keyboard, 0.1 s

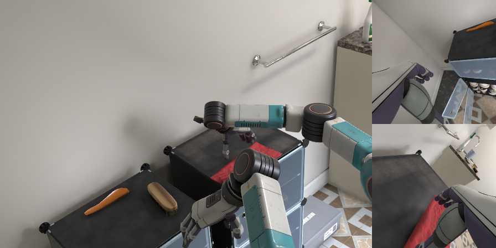R 72 1006 1399, 5 100 -3, 64 -1 77, 93, tips 15 -10 122, 21 103 119, 4 105 123, -13 106 120, -28 102 98. L -26 809 797, 0 100 0, 100 0 -6, 93, tips 15 10 122, 21 -103 119, 4 -105 123, -13 -106 119, -28 -102 98. Camera 1057, -6 54 84, 99 10 0

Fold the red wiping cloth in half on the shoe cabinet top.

R> d1 f3
